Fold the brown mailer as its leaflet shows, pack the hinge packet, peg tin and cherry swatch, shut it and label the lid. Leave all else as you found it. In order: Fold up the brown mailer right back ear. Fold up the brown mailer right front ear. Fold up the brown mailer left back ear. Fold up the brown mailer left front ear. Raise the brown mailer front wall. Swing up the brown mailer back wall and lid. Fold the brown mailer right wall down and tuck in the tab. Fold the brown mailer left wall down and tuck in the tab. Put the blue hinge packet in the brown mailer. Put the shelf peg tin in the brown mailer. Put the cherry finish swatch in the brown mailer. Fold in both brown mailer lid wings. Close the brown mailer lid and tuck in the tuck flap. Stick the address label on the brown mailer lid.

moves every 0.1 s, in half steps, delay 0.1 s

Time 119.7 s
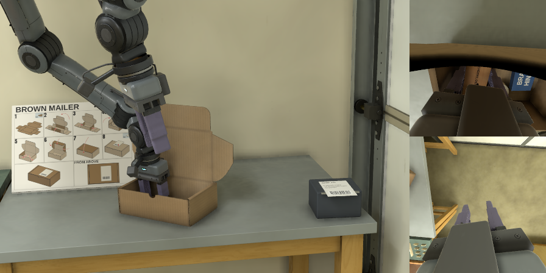C516 R479583519523597509537500407040e428491452 L462668672509599513581500441061e388558678

hold
hold
hold
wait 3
R520522504497470501500 L500462500
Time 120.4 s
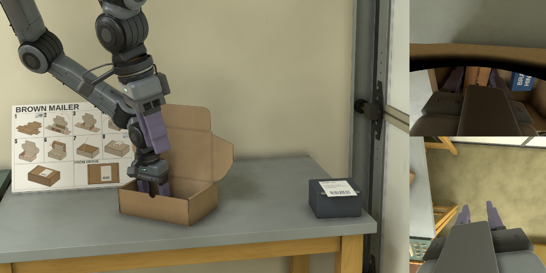C516 R479583519523597509537500407040e428491452 L461668672509599513581500441063e388558678

R541544506492438503500 L500424500e464492528
R548552510492426503500 L501408503e462492527
R549550508492428503500 L500410500
R548550505490428502500 L493416486
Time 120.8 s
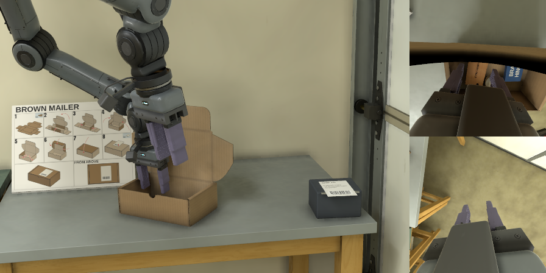C516 R487593520515598513573497431040e436494459 L462652672510599513581500441063e380557683

R547550507492426503500 L488420477500500500477
R545550506492426503500e553508559 L490430483
R546550504491426501500e554506567 L496444494e491512470
R550548506491426501500 L500468500e500508480
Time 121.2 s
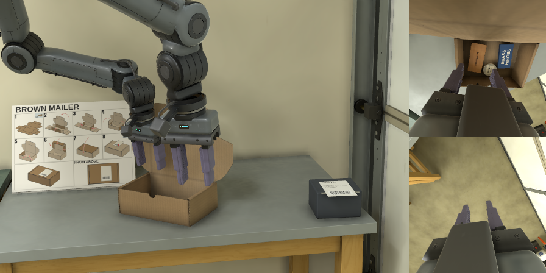C516 R497604521506599512598497480040e448497472 L460636669510599513581499441063e374559678

R546544504492432503500 L500490500e502502490
R530528502495458502500 L498500499e502502496
R511508500498486499500 Le503500499
hold
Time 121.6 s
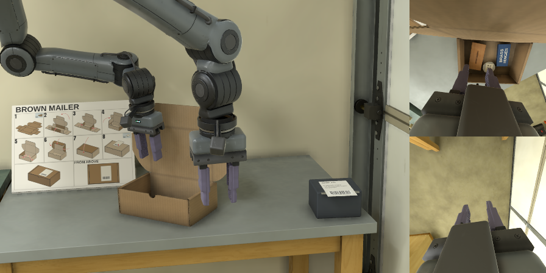C516 R505612522499600509598499520040e454499483 L460633669510599513581500441040e375560677

hold
hold
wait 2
L501500498
L508498491498504499500
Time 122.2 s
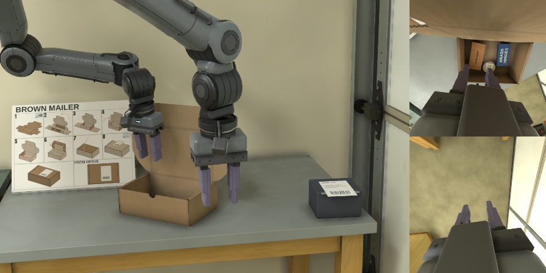C516 R505611522500600509598498520040e454499483 L460633669509599513581500441040e375560677

L520496474495508496500
L533492453493514495500
L543488434492522492500e535500495
L553484416489530491500e542496498
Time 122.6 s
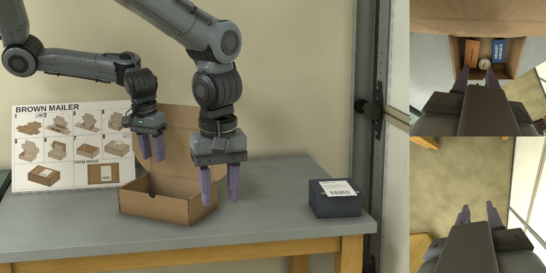C516 R505611522500600509598498520040e454499483 L465632661513599508576495435040e379560676

L559478403488534488500e550496495
L562472385487540486500e556494491
L561468372487546486500e563492490
L557462366487550484500e570486488
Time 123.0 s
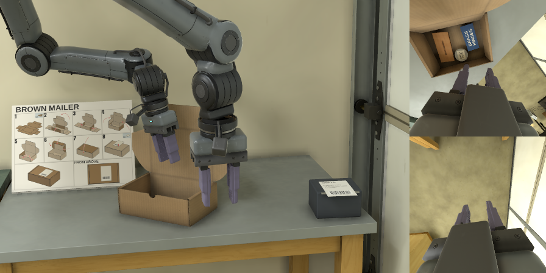C516 R505611522500600509598498520040e454499483 L478627638523597494554483417040e392559674

L550456361487556484500e575482488
L540454360490560483500e577476487
L527454364493562482500e579472488
L516458370494564482500e579466488
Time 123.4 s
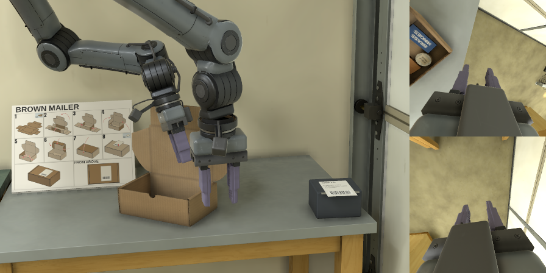C516 R505611522500600509598498520040e454499483 L488618608528593476512472405040e409554671

L504464382498566484500e580458486
L495470398500566485500e579452488
L489476419504564486500e576448491
L485486439508562486500e572444489
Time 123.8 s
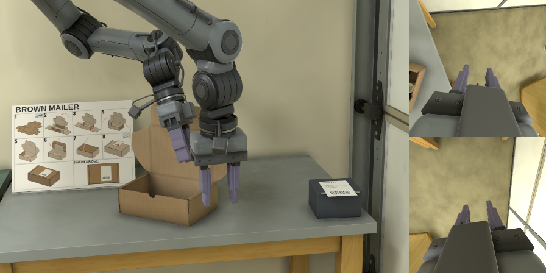C516 R505611522500600509598498520040e454499483 L488610583524589462461473412040e426544668

L485494459512560488500e567440490
L486502481513556490500e560438491
L488504502515552491500e555436493
L494508519517548492500e549436492
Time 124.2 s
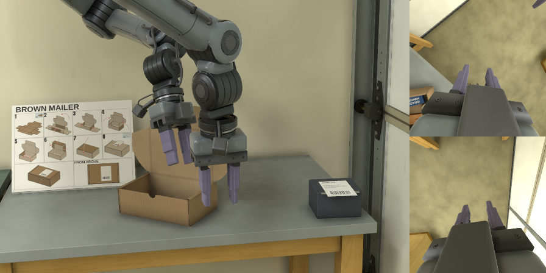C516 R505611522500600509598498520040e454499483 L485609576515591462425485436040e439530666

L499510532518542494500e544438493
L504508541519538497500e538442492
L510506548519534497500e532446492
L514504549517528496500e527450494
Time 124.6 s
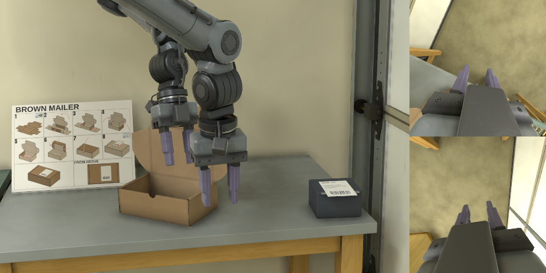C516 R505611522500600509598498520040e454499483 L485611584508595471408496461040e448517665

L514502549516522498500e521454496
L513500547513518499500e517462496
L514498539511514500500e512470497
L512498529509510499500e508478497
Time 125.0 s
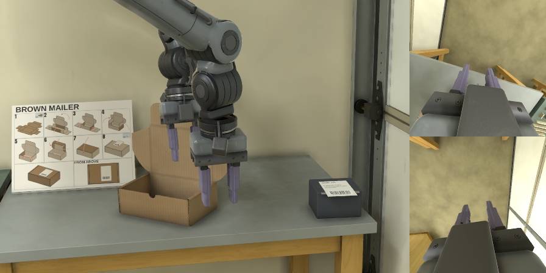C516 R505611522500600509598498520040e454499483 L488612594506598480403501476040e451509664

L506500518e505486498
L501500507502502501500
hold
L500500500
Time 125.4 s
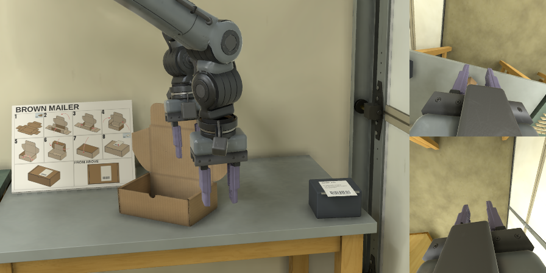C516 R505611522500600509598498520040e454499483 L490611597505598483402501480040e452507664

hold
hold
B500500503
B500500511
B500499522
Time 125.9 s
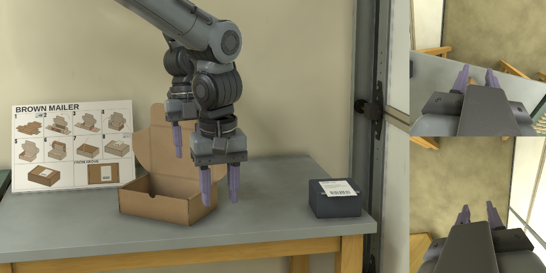C516 R505611523500600509598498521040e455499484 L489612598505598483402501479040e451507665

B500498532
B500498542
B500498551
B500497559
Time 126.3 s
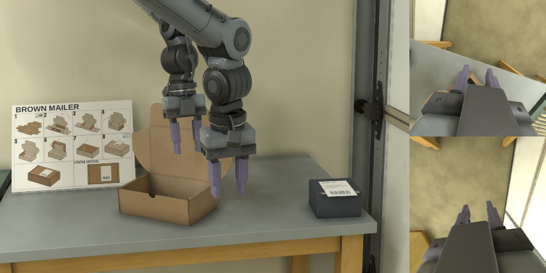C516 R511611537499600509595498531040e467499495 L487612611507598484405501469040e440507674

B499497565
B499497571
B500497575
B500496577
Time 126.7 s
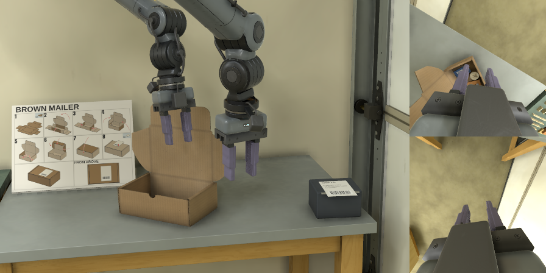C516 R517611566497600509587498550040e483499517 L479612633510598486413501450040e419507686

B500496578
B500496578
B500496576
B500497572
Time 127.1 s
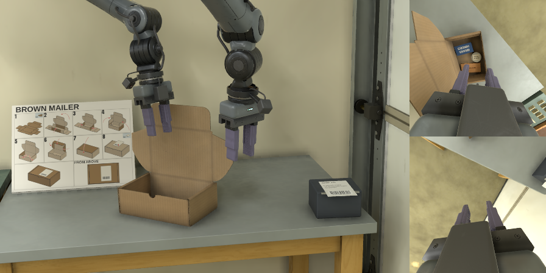C516 R517611601495600508572498569040e496499545 L464612657513598488428501431040e394507694

B500497567
B500497561
B500498553
B500498544
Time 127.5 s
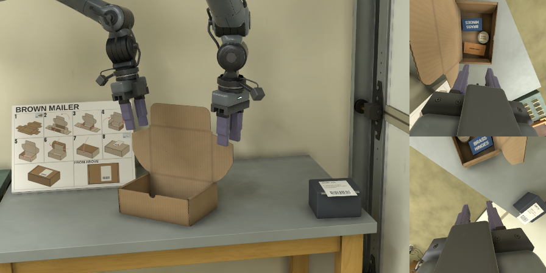C516 R511611629494600506557498582040e501499568 L448612673515598491443501418040e372507696

B499498535
B499499525
B500500514
hold
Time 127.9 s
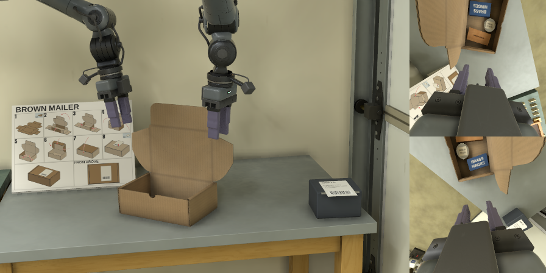C516 R505611642493600506549498587040e501499579 L438612680516598492451501413040e363507695

hold
R501500498
hold
hold
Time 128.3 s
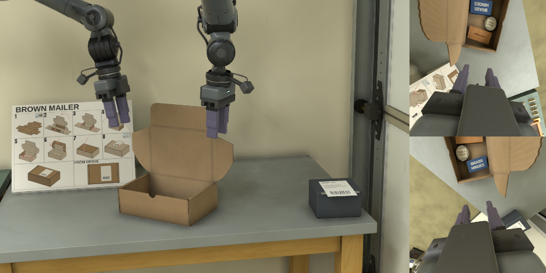C516 R505611642493600506549498587040e501499578 L438612680516598493451501413040e363507695

hold
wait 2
R512502533 L517500531
R523504568 L533502560
R529504584497498501500 L540502576
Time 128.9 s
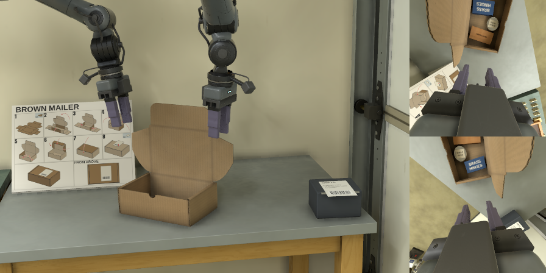C516 R508612650493600506549498587040e498500586 L442612687516598493451501413040e366507694

R528510573 L536510568497498501500
R515532546 L524532541
R506556516501500498472 L510556513500500500472
R501568498 L501566498
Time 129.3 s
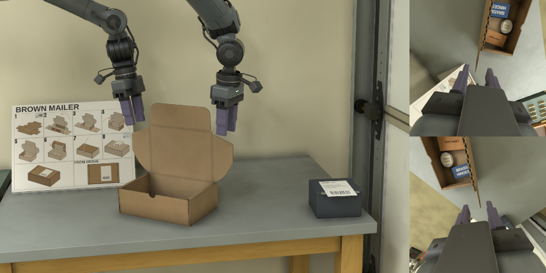C516 R512618660492600504548500588040e483509603 L447618696515598491451500413040e375511686

R501560498500502500500 L499558497
R502536501503510499500 L500536500503490499500
R499516497503520497500 L499516497503480497500
R504504491504538500500 L499504493502464496500
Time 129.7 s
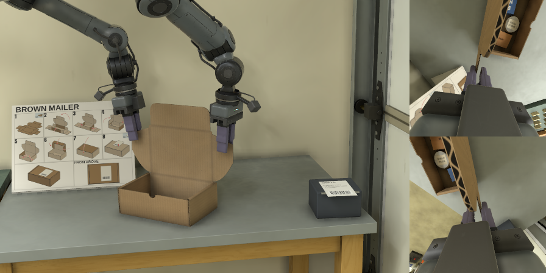C516 R511627660493600506555499584012e476518605 L447627695517598494458501409012e376517682

R494502489505552504500 L494502489500448496500e461508525
R488500488506558507500 L496502483499440493500
R481500488508560508500 L499500478499438491500
R479500487510562507500e551504422 L500500474499438491500
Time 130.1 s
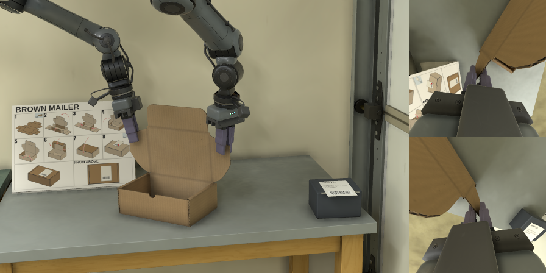C516 R509627657494599514584498554012e488517591 L446627692522597502499502400013e367520686

R479498489512562507500 L502502475499440491500
R479498493513560505500 L506500476501440492500
R479500493511560505500 L506500476501438492500e492524488
R476502494512562503500 L508502475501438492500
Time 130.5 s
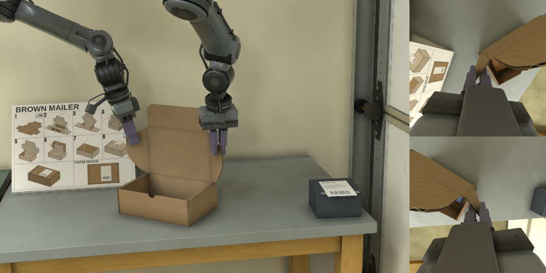C516 R505627655499597524599498510012e494520576 L446627687525596514544501410013e363526685

R477502497513562501500 L511500479503440493500
R477502499513560501500 L513500479505440493500
R478500501512560498500 L515500480505438493500
R476500505510562498500e490522487 L517500481504438495500
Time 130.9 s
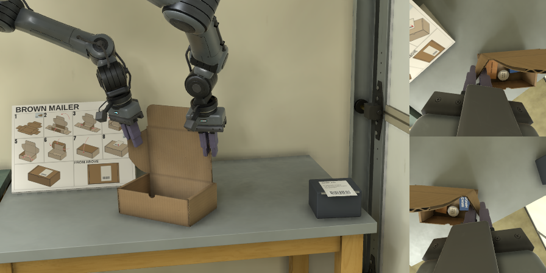C516 R500627655513594530593499464012e494526567 L449627683520594527580500440012e365532678

R477502508507562499500 L518502484503440497500
R478502510504560500500 L521500485503440497500e550512443
R484502506502538501500 L513500490501460498500
R494502504500514500500 L506500496500486500500
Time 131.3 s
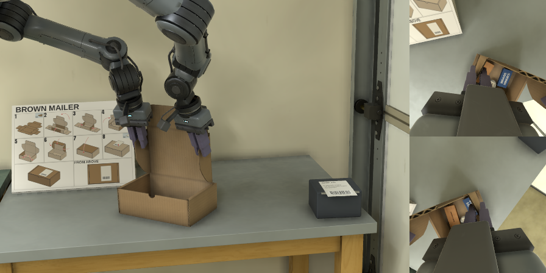C516 R496627656525593526572501430012e490531568 L452627680509593535597499476012e373535668

hold
hold
R500500500500502500500 L500500500500498500500
R496500500500512500500 L503500497500488500500
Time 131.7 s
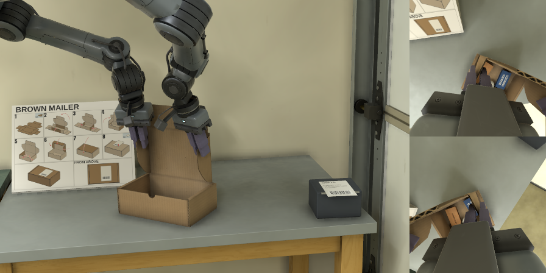C516 R496627656525593526570501429012e490531569 L452627681508593535597500478012e374535668

R493500501500520500528 L507500494500480500528
R501500498500516500500 L501502498500484500500
R510500496 L491500505
R520500493 L484500513
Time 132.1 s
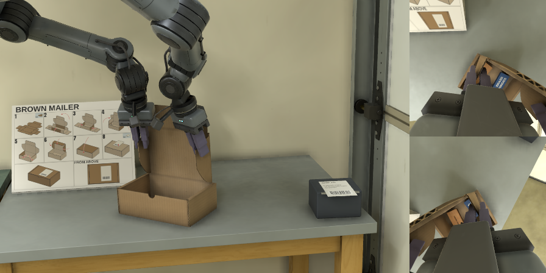C516 R496627656528593523563501422018e488532569 L452627680505593536599499488018e375536666

R525500493 L482500516
R522496494 L483496515
R518490493 L482490512
R508476491 L487478501
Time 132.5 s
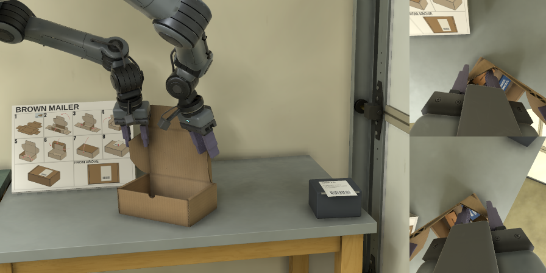C516 R501626654528593523563501422040e490531568 L448626684505593536599499488041e371537669

R499460487 L489464491
R494446484500500500497 L492450483500500500497e477520497
R495442485500498500490e521478481 L496438483498502499490e475530483
R525458493495486507500 L506424492488510497500e476530479
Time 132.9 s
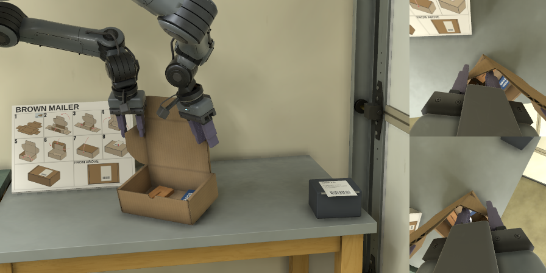C516 R499616651527593524564501423038e493528563 L447616680506594535599499487040e366541669

R560478502491474511462 L517410505477522492500e485524479
R582490507489468515500 L532412511472528488469e508512475
R574502505491466516500 L548424505471528487500e536494476
R549532503491466516500 L572448494470528489500e555468493
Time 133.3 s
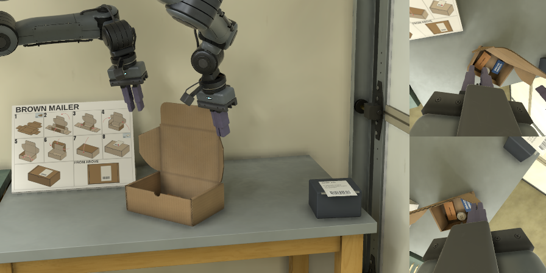C516 R514614652512597522579504439000e496521568 L453597682518597514595487470003e367543664

R521560502492468514500 L589470490472530490500
R504546502494480508500 L582486502476526490500
L567496516478522491500
L554502516480518491500
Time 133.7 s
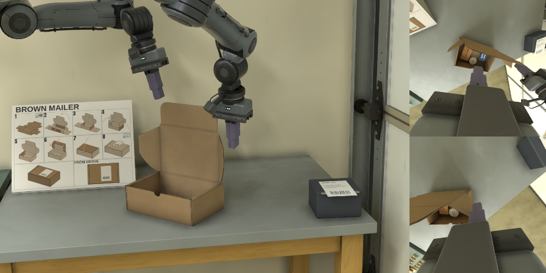C516 R517622653502598518587507452000e493522577 L470594682525596491586473456000e380529667

L528500510
L507502503
R499502497
hold
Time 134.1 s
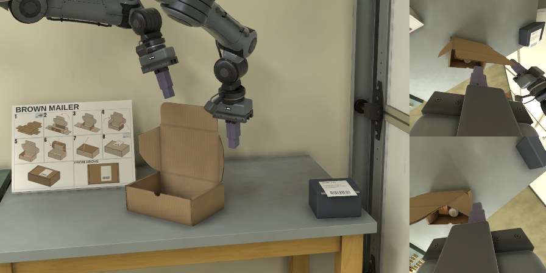C516 R517622652502598518587507452000e493522576 L474594683527595485583469454000e384524668

hold
hold
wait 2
R509500493500508500500 L519502510497508497500e520472498
R521500487500514500500 L536504522496514494500e545436495
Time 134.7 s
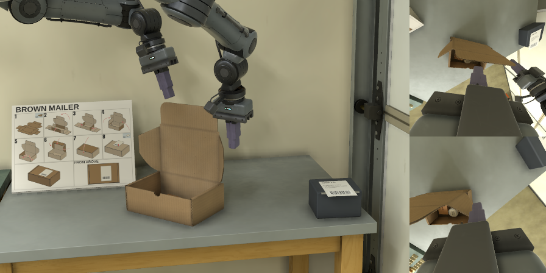C516 R517622652503598518586507450000e493522576 L475594684527595484582468452000e386522668

R523498486500514500500 L536508517498514495500e547430492
R512500492 L518514508501508498500e525464491
R502502496500502500500 L503520499500504500500e506502492
L497518497
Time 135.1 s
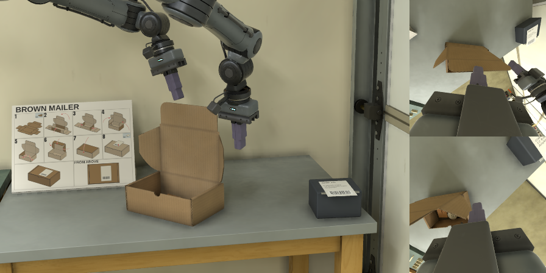C516 R521622650504598518583507444000e494522575 L480597686528594481578466447000e392513667

L495512491
L490508483
R498500499 L480514470
L470522453
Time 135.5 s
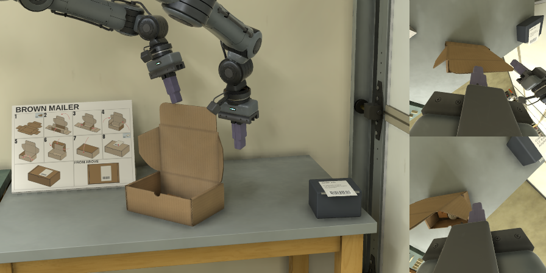C516 R521622650504598518583507444000e494522575 L478598683528594481578466447000e388520666

L464530446
L470538453
L478544465
L481556468
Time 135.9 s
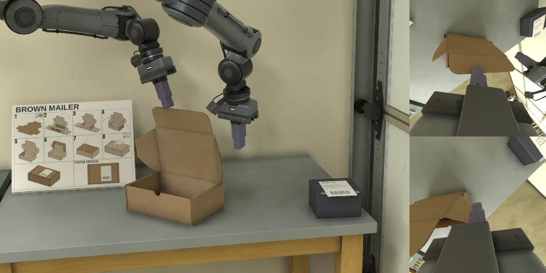C516 R521622650504598518583507444000e493522575 L472601675528594481578466447000e380533663

L482558471
L487550479
L490546487
L494542493
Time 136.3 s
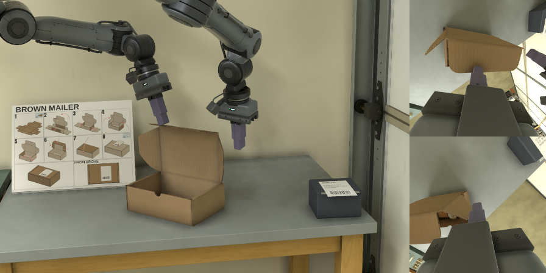C516 R520622650504598518583507444000e494522575 L469612671528594480578466447000e377538661

L498536499
L501534503
L494522498
L475488483
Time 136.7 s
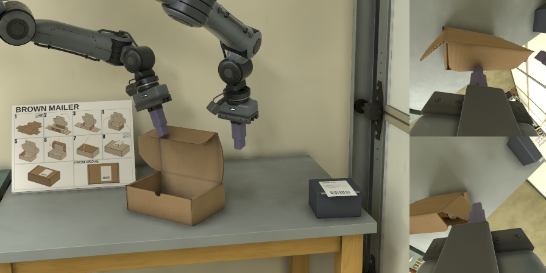C516 R521622650504598518583507444000e494522575 L469618670528594480578466447000e377538660

L452458484504498502500
L436450512509498504500
L434456544512498507500
L435474566516498509500
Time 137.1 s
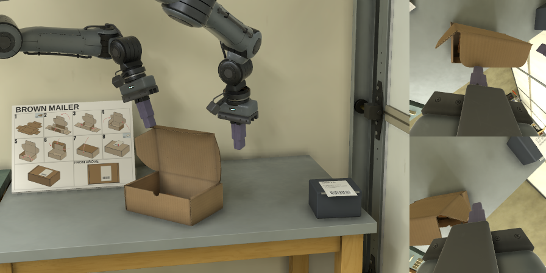C516 R520622650504598518583507444000e494522575 L457609672526595486579471446000e366546660

L435492577516498509500
L436506579516498509500
R499504502 L452522577517498507500
R499512502 L476548566515498506500
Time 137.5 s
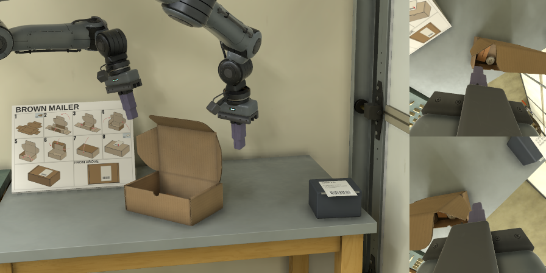C516 R520622650504598518583507444000e493522575 L445610689521598499581482444000e358547666

R498520499 L498570556515498506500
R500524500 L514582545517498507500
R500520500 L517570536515498506500
L511538520
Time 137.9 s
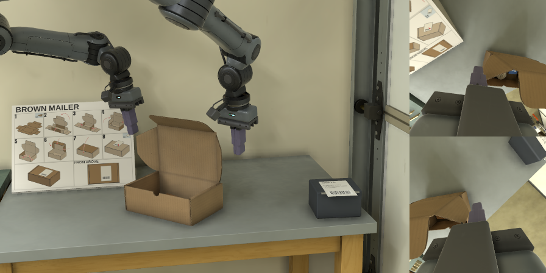C516 R520627650504598518583507444000e491524577 L446626699515598509583492444000e361543669

hold
hold
hold
hold
hold
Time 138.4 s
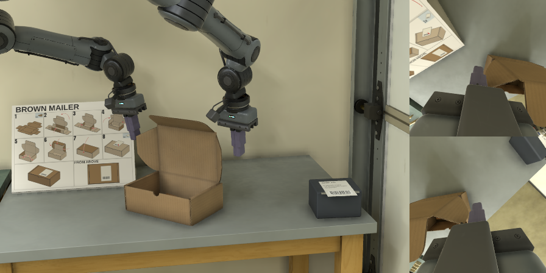C516 R520627650504598518583507444000e491524577 L446627700515598510583493444000e362543669

L503500499
hold
hold
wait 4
R480498516 L513496490
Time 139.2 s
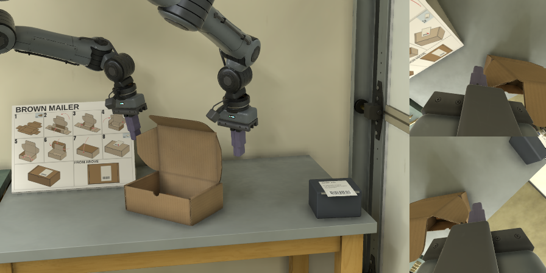C516 R520627650504598518583507444000e491524577 L447627700515598510583493444000e362543669

R464496528 L525494482
R462502527 L529500482
R471512518 L525512482
R470514509 L519514476
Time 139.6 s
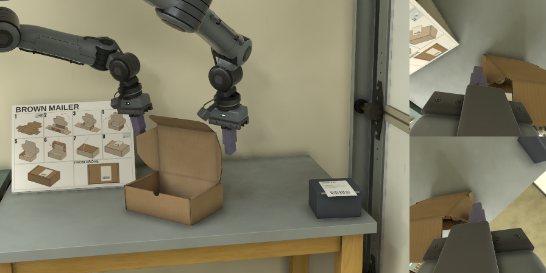C516 R513628655504598518583507444000e489526580 L452628696515598510583493444000e367541667

R468510499 L513508469
R466508499 L512508466
R464510502 L516510468
R464508509 L518508468
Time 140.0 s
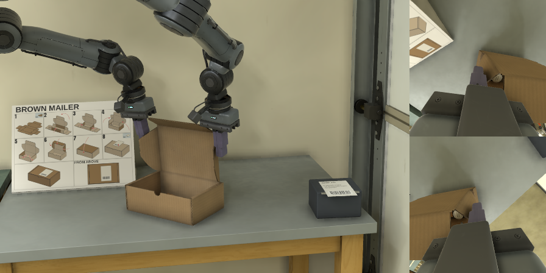C516 R506629655504598518583507444000e489527578 L455629690516598510583492444000e369542664

R472508504 L508508475
R474514489 L495514472
R473522471 L483522463
R471534461 L475532457
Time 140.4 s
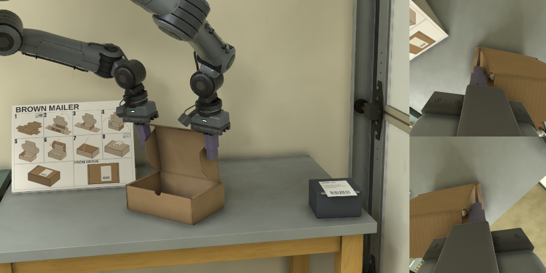C516 R501632653504598518583507444000e489530574 L455631684515598510583493445000e367545661

R472538464e501512472 L476538459
R474540469 L480540465e484514491
R479540472 L482540471
R482540477 L483538478
